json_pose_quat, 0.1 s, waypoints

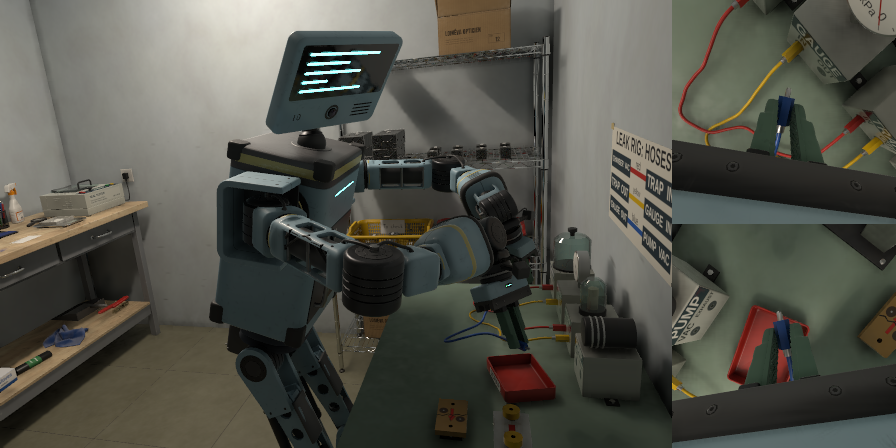R 522 -249 975, 30 -27 -92, -65 -76 2, 14. L 558 90 974, 31 24 -92, 58 -81 -2, 14. Base. Camera 475 -1189 1473, -29 92 -26, 96 27 -9
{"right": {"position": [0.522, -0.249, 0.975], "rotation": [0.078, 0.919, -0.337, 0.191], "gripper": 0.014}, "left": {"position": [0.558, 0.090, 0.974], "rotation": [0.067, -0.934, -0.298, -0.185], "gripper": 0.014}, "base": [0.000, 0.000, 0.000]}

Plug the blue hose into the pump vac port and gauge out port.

{"right": {"position": [0.552, -0.210, 0.945], "rotation": [0.046, 0.959, -0.196, 0.200], "gripper": 0.000}, "left": {"position": [0.569, 0.088, 0.944], "rotation": [0.038, -0.966, -0.171, -0.193], "gripper": 0.000}, "base": [-0.001, 0.000, 0.000]}
